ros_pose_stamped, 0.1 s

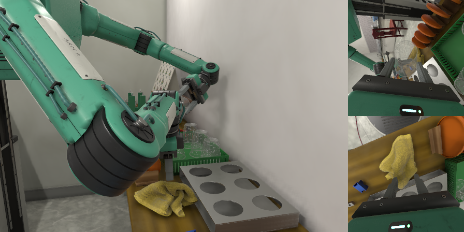R 415 -65 104, 6 12 -99, 4 99 12, 45. L 486 185 253, -64 -60 -48, 48 18 -86, 59. Base. Camera 347 -817 452, 11 97 -23, 99 -11 0
right_pose: {position: {x: 0.4154, y: -0.0645, z: 0.1037}, orientation: {x: 0.023, y: 0.997, z: 0.061, w: 0.030}}
right_gripper: {position: 0.0448}
left_pose: {position: {x: 0.4864, y: 0.1847, z: 0.2529}, orientation: {x: -0.417, y: -0.753, z: 0.485, w: 0.154}}
left_gripper: {position: 0.0590}
base: {forward: 0.0000, left: 0.0000, turn_left: 0.000}

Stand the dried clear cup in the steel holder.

right_pose: {position: {x: 0.4129, y: -0.0517, z: 0.1247}, orientation: {x: 0.067, y: 0.989, z: 0.120, w: 0.060}}
left_pose: {position: {x: 0.4838, y: 0.1876, z: 0.2549}, orientation: {x: -0.382, y: -0.740, z: 0.528, w: 0.166}}
left_gripper: {position: 0.0569}
base: {forward: 0.0001, left: 0.0001, turn_left: 0.000}
